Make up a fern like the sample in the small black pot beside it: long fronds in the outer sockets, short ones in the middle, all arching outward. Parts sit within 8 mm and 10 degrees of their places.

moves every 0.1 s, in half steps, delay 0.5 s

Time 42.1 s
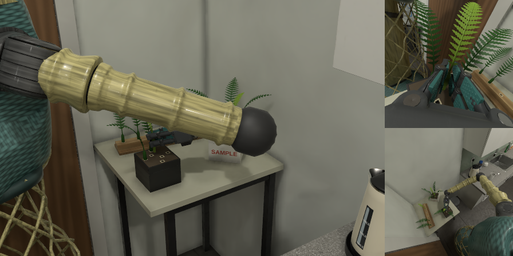C526 R457680601406530514515503599011e529616482

hold
hold
R500502500
R498504499
R498508499502500501500
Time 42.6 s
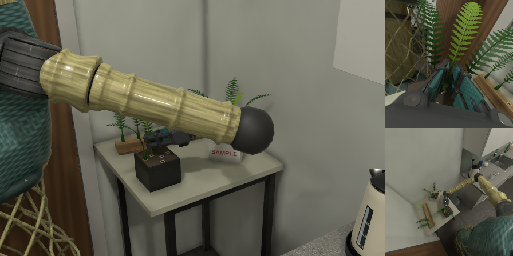C526 R455681601405529507508503600011e529618487

R498510499
R500512500
R500512500
R497512501500500500500
R497510501
R497510501
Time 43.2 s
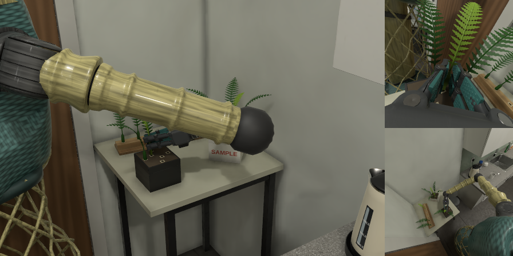C526 R455682601405529507508502600011e529618488

R497512501
R497512501
R497510501
R497510501
hold
